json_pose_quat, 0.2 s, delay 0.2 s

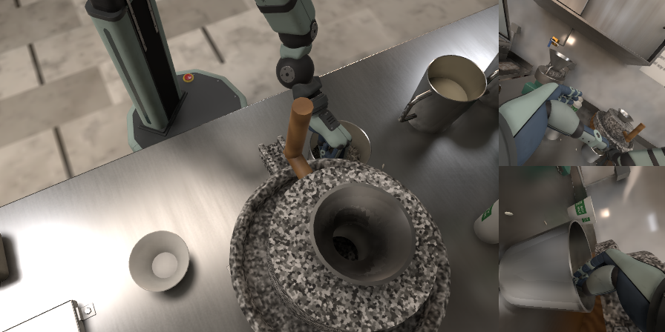R 573 -352 70, 12 -45 -89, 93 -27 26, 0, tips 14 32 104, 15 46 105, 4 31 85, -8 35 48. L 556 73 417, -16 -98 -12, -99 16 0, 81, tips 13 10 103, 18 -89 104, 3 -89 105, -11 -90 102. Camera 535 -717 768, -15 40 -91, 94 33 -1
{"right": {"position": [0.573, -0.352, 0.070], "rotation": [0.224, 0.794, 0.559, -0.084], "gripper": 0.000, "thumb": [0.014, 0.032, 0.104], "index": [0.015, 0.046, 0.105], "middle": [0.004, 0.031, 0.085], "ring": [-0.008, 0.035, 0.048]}, "left": {"position": [0.556, 0.073, 0.417], "rotation": [0.507, 0.483, -0.571, 0.429], "gripper": 0.081, "thumb": [0.013, 0.010, 0.103], "index": [0.018, -0.089, 0.104], "middle": [0.003, -0.089, 0.105], "ring": [-0.011, -0.090, 0.102]}}

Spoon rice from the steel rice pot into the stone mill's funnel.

{"right": {"position": [0.569, -0.352, 0.072], "rotation": [0.205, 0.830, 0.517, -0.040], "gripper": 0.001, "thumb": [0.017, 0.052, 0.095], "index": [0.017, 0.026, 0.095], "middle": [0.004, 0.032, 0.087]}, "left": {"rotation": [0.506, 0.483, -0.571, 0.429]}}
